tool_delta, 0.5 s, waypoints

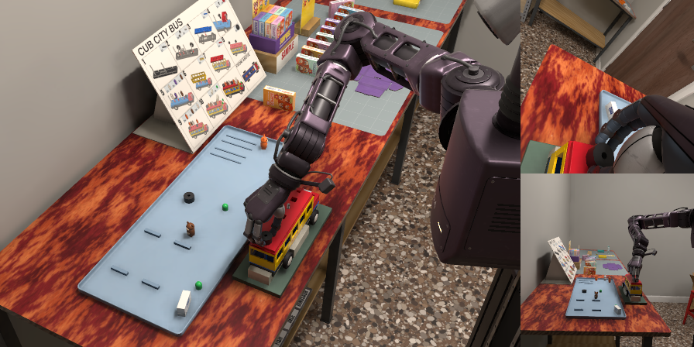R 15 865 802, 0 100 0, -80 0 -60, 19, tips 12 22 104, 20 54 105, 5 55 105, -8 36 47, -18 35 43. Base. Camera 987, 0 66 75, 100 0 0

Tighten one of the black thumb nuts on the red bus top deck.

R499501499500499582485t504513497i499495498m500496499r500500500l500500500 B500500500
